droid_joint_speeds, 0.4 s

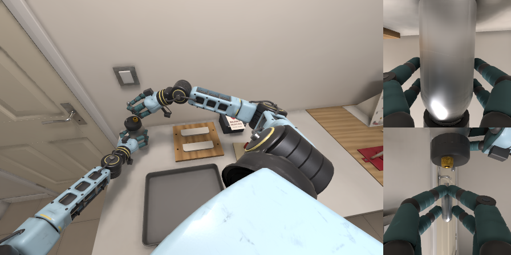R joints 20 60 -22 113 -105 37 78, 575 -215 258, 71 56 -43, -62 79 0, 0, tips 19 -6 130, 19 7 130, -19 14 131, -19 -16 131. L joints 61 0 -99 55 -31 -10 15, 595 -187 96, 58 -73 -35, 78 62 0, 71, tips 18 43 131, 19 -44 131, -19 -43 131, -19 43 131. Torso joints 806. Base. Head -47 49. Camera 107 -59 643, 45 -48 -76, -73 -68 0

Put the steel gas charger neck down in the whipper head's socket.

[-0.01, -0.01, -0.03, -0.02, -0.01, -0.03, -0.03, 1.00, 0.000, 0.000, 0.000, 0.000, 0.000, 0.000, 0.000, 0.000, 0.000, 0.000, 0.000, 0.000, 0.00, 0.00, 0.00, 0.00, 0.00, 0.00, 0.00, 0.50, 0.000, 0.000, 0.000, 0.000, 0.000, 0.000, 0.000, 0.000, 0.000, 0.000, 0.000, 0.000, 0.000, 0.000, 0.000, 0.000, 0.00, 0.00]
